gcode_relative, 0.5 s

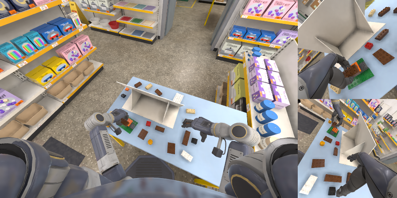R 279 -238 928, 0 0 -100, 71 71 0, 96, tips 15 -12 123, 23 106 124, 6 106 125, -10 41 66, -21 39 60. L 376 167 846, 0 0 -100, -84 54 0, 25, tips 15 -26 125, 24 -66 125, 7 -67 125, -10 -43 56, -22 -41 51. Base. Head 0 56. Camera 103 0 1513, 56 0 -83, 0 -100 0

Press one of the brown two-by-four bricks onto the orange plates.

T2 G91 G1 X4.6 Y0.6 Z-27.8 A0.0 B0.1 C-1.5 S10.4
